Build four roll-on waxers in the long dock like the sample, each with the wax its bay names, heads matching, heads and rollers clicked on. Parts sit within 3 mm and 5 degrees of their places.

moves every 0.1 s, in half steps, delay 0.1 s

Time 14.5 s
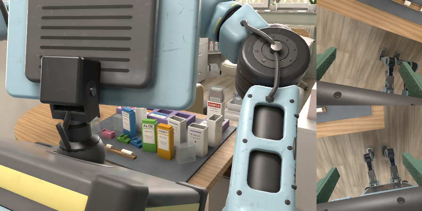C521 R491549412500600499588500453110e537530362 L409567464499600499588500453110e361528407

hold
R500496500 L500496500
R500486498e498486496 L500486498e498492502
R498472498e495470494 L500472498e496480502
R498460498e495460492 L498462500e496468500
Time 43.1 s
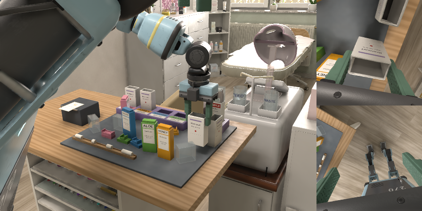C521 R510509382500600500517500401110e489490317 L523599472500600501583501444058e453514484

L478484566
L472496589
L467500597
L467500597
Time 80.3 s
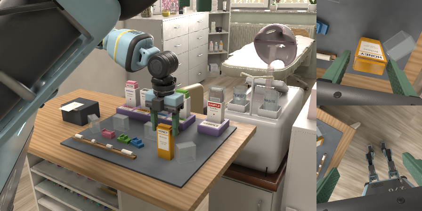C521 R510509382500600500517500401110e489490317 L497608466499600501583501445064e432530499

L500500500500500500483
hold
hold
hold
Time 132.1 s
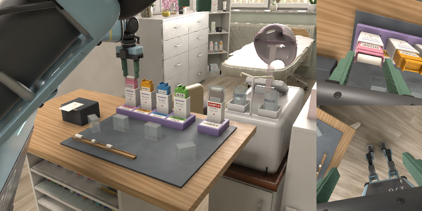C521 R510509382500600500517500401110e489490317 L464591566500600499583500444051e422535502

L493484485
L487494469500500500477
L480500452
L474502438
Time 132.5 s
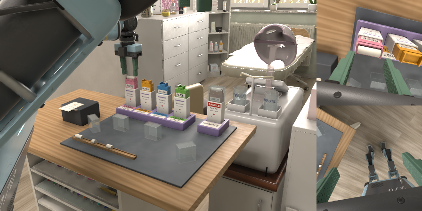C521 R510509382499600500517500401110e489490317 L462588563500600500583500444046e414536503

L473502426
L468500413
L461500401
L459500397e438568480
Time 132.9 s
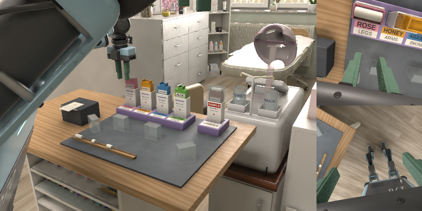C521 R510509382499600500517500401110e489490317 L456588544500600501583500444028e392555502

L459506397e436540478
L459520399e429524474
L461536403e429514472
L466554413e431498472
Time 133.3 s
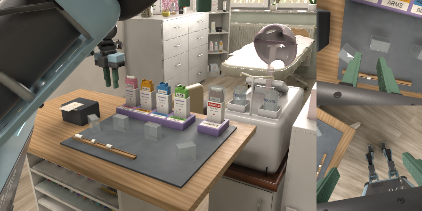C521 R510509382499600500517500401110e489490317 L447591522500600501583500444028e377563496

L469570421e437494472
L469576424e447502471
L471578426e449512468
L471578428
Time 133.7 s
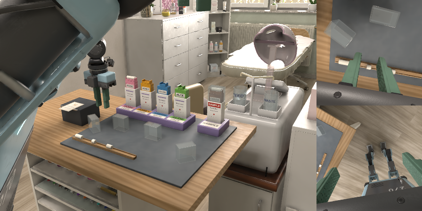C521 R510509382500600500517500401110e489490317 L441604506500600501583500444028e367562491

L472574432
L477560444
L484540461e482520480
L492518483
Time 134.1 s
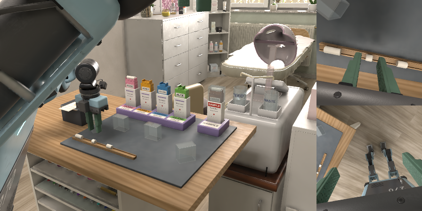C521 R510509382500600500517500401110e489490317 L435620491500600500583500444028e358567483

hold
hold
hold
L498514500
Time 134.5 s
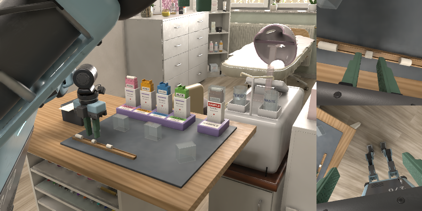C521 R510509382500600500517500401110e489490317 L435622489500600500583500444028e358568483

L498526500500498502500
L498522502
L500512502
hold
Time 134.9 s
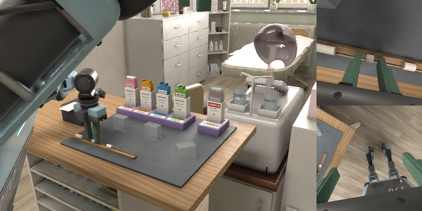C521 R510509382500600500517500401110e489490317 L435626490499600500583501445028e358568483

hold
L500498500500500498472
hold
hold
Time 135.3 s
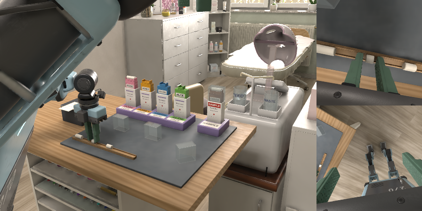C521 R510509382500600500517500401110e489490317 L435626490500600500583500445013e358568482

hold
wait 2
L502486500
L506466501
L519440508
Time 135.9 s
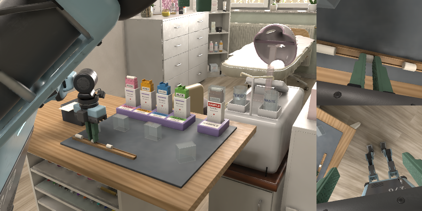C521 R510509382500600500517500401110e489490317 L435625490500600500583500445013e358568483

L536422519
L553420527
L563424530
L567426532
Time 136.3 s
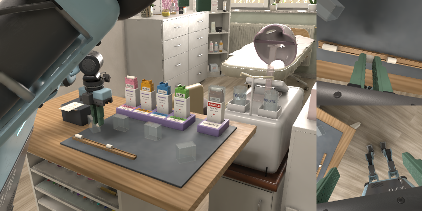C521 R510509382500600500517500401110e489490317 L444607494500600500583500445013e370564492

L567426534
L567428534
L572436536
L580454541
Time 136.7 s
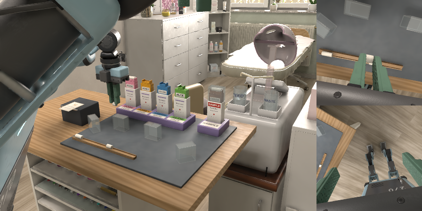C521 R510509382500600500517500401110e489490317 L458591502500600500583500445013e386554500

L588470544
L593486546
L593498546
L593502548
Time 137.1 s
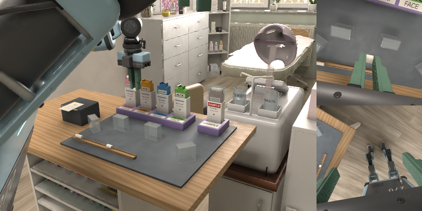C521 R510509382500600500517500401110e489490317 L475586511499600499583500445013e400544504

L593502548e594458495
L593502548502502500500
L593504546
L584502543
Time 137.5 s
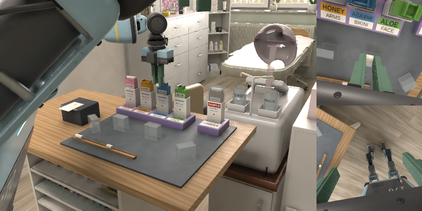C521 R510509382500600500517500401110e489490317 L495585522499600500583501444013e422534502

L574504539
L561504535
L545504526
L526502516
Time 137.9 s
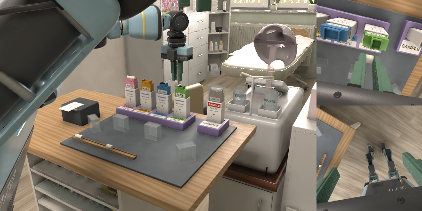C521 R510509382500600500517500401110e489490317 L513585531499600500583501444013e449531493

L511502507
hold
hold
hold
